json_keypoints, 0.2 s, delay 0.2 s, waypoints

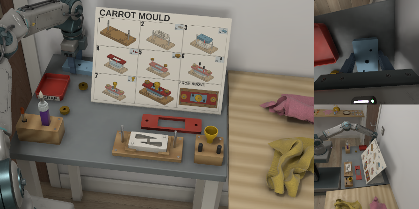R 736 59 18, 0 -1 -100, 100 -1 0, 56. Base. Camera -459 -434 982, 73 12 -67, 19 -98 3
{"arm": {"points": [735.2, 60.1, 137.7, 697.9, 59.2, 17.5, 773.6, 58.2, 17.8]}, "base": [0.0, 0.0, 0.000]}

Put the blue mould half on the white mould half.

{"arm": {"points": [732.1, 60.1, 148.5, 700.1, 58.8, 28.3, 765.6, 58.5, 28.7]}, "base": [0.0, 0.0, 0.001]}
